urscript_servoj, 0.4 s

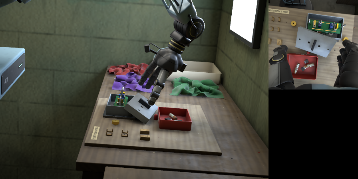R joints -6 49 26 93 -9 64 -56, 611 292 906, -41 1 -91, 2 100 0, 152, tips 0 -99 172, 30 101 171, 0 101 171, -30 101 171. Torso joints 516. Camera 444 -1261 1326, 7 96 -26, 100 -5 7
servoj([-0.1012, 0.8488, 0.4517, 1.6191, -0.1491, 1.1182, -0.9859])
rq_move(0)
set_thumb([0.000, -0.099, 0.172])
set_index([0.030, 0.101, 0.171])
set_middle([0.000, 0.101, 0.171])
set_ring([-0.030, 0.101, 0.171])
set_torso([0.516])

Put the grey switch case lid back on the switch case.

servoj([-0.0593, 0.8876, 0.4354, 1.6095, -0.0131, 1.1026, -0.8426])
set_thumb([0.000, -0.104, 0.169])
set_index([0.030, 0.101, 0.172])
set_middle([0.000, 0.101, 0.172])
set_ring([-0.030, 0.101, 0.172])
